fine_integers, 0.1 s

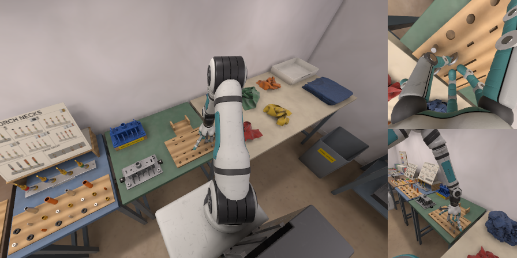R 493 -214 867, -1 0 -100, 100 1 -1, 20, tips 0 -18 146, 113 -36 129, 11 15 147, -11 15 147, -109 -35 133. Base. Camera 8 149 1733, 54 -30 -79, -48 -88 0
49290,-21405,86724,-22106,-22275,70,2013,0,-1767,14612,11255,-3638,12916,1072,1462,14651,-1089,1483,14655,-10928,-3522,13253,0,0,0

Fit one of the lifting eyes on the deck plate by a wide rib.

49426,-21441,85248,-22122,-22291,74,2033,0,-1780,14615,11265,-3633,12907,1092,1523,14629,-1074,1513,14640,-11298,-3631,12879,3,1,-1
